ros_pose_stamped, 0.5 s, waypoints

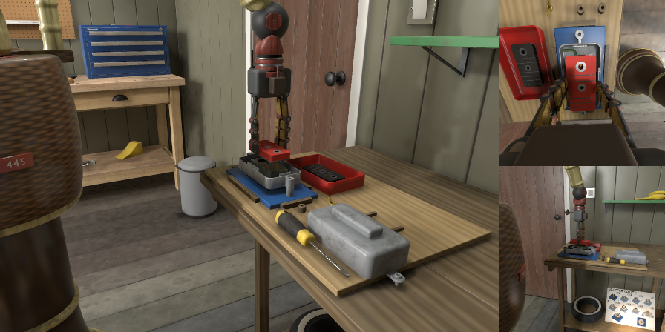R 420 487 124, 0 0 -100, -36 -93 0, 55. Base. Camera 956 -169 377, -63 69 -34, 74 67 0
pose: {position: {x: 0.4202, y: 0.4865, z: 0.1244}, orientation: {x: -0.983, y: 0.183, z: 0.000, w: 0.001}}
gripper: {position: 0.0553}
base: {forward: 0.0000, left: 0.0000, turn_left: 0.000}

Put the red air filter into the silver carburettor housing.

pose: {position: {x: 0.4202, y: 0.4865, z: 0.1104}, orientation: {x: -0.983, y: 0.181, z: 0.002, w: -0.002}}
gripper: {position: 0.0505}
base: {forward: 0.0004, left: -0.0003, turn_left: 0.000}
